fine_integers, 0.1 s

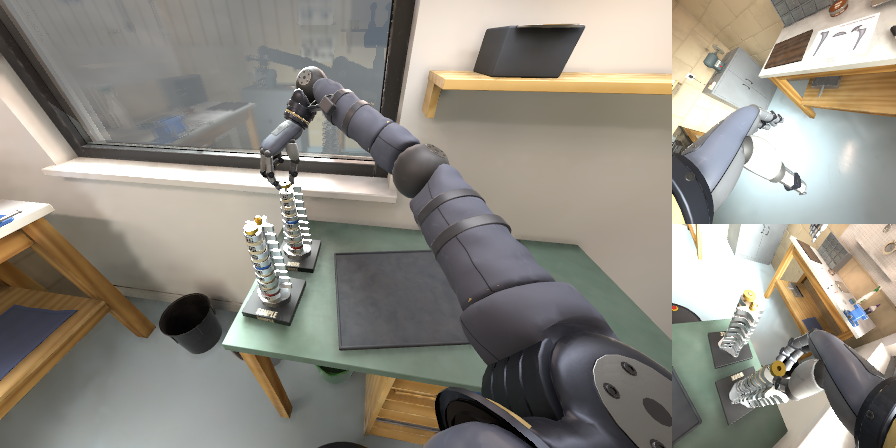R 629 -168 283, -5 0 -100, -5 100 0, 18, tips 15 31 124, 24 66 126, 6 60 124, -10 43 56, -22 42 50. L 494 671 309, 0 0 -100, 18 -98 0, 96, tips 15 12 123, 21 -104 125, 4 -107 125, -12 -107 122, -28 -104 102. Base. Head -29 39. Camera 125 -41 552, 68 -37 -63, -48 -88 0
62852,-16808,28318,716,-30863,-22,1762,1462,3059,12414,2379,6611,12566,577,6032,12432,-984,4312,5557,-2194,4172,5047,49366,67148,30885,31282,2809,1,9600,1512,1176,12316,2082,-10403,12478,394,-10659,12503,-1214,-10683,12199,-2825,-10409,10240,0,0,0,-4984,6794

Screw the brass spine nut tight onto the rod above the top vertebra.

62876,-16787,27649,708,-30867,-35,215,1639,4116,12210,2244,5703,12334,577,5875,12376,-995,4335,5545,-2119,4089,5131,49364,67138,30891,31283,2811,2,9600,1477,1171,12370,2083,-10608,12457,398,-10663,12498,-1217,-10682,12202,-2830,-10469,10203,1,0,-3,-4970,6794
